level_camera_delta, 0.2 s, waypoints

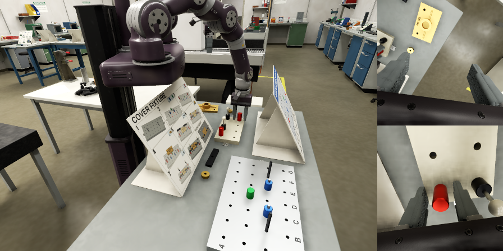R 240 482 916, 0 100 -1, -94 0 34, 42. L 101 187 1172, -1 100 0, -1 0 100, 94. Base. Camera 521, -2 49 87, 100 4 0

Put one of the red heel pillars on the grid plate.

R500500500500500500460 L500500500 B500500500
